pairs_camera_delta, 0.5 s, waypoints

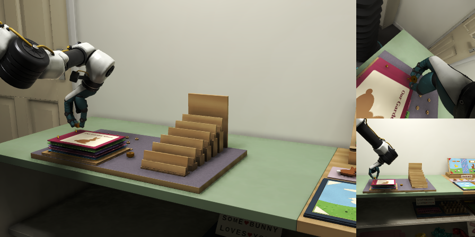R -337 15 1313, 1 97 22, -87 -10 48, 15, tips 15 28 124, 24 58 125, 6 58 125, -10 42 56, -22 41 51. Base. Camera 400, -1 -97 -23

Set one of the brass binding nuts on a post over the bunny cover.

position x=-6 y=+10 z=-5 grip=-14 thumb thumb_x=+0 thumb_y=+12 thumb_z=-3 index index_x=-1 index_y=-6 index_z=-2 middle middle_x=+0 middle_y=-6 middle_z=-3 ring ring_x=+0 ring_y=+1 ring_z=+0 little little_x=+1 little_y=+0 little_z=+0 | base forward=+0 left=+0 turn_left=+0.0
